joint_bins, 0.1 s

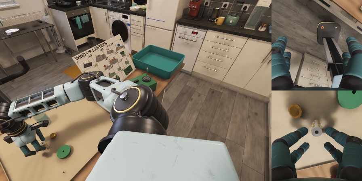R joints 59 46 -68 83 -110 86 85, 523 -265 53, 0 1 -100, -63 78 1, 33, tips 19 -25 131, 19 24 131, -19 24 131, -19 -24 131. L joints 125 68 -94 129 -61 104 -26, 329 227 344, 0 0 -100, 0 -100 0, 112, tips 19 66 131, 19 -66 131, -19 -66 131, -19 66 131. Torso joints 798. Base. Head -83 44. Camera 64 -82 623, 9 -71 -69, -99 -12 0

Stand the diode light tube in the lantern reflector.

128 128 128 128 128 128 128 70 128 130 128 128 126 128 128 126 128 128 130 128 128 128 128 128 128 128 128 255 128 128 128 128 128 128 128 128 128 128 128 128 128 128 128 128 128 128
